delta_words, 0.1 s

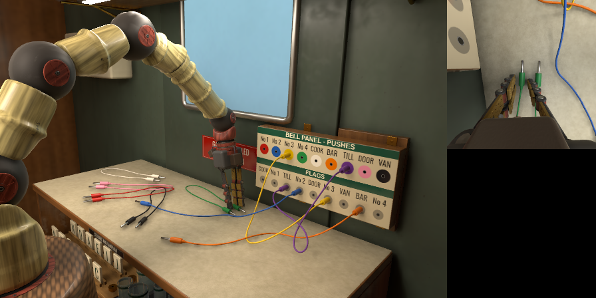R 39 462 1076, 14 98 -14, -74 1 -67, 28. Base. Camera 486, 0 25 97, 100 -1 0

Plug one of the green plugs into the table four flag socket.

R left 1 down 3 tipaway 0 close 28 B500500500
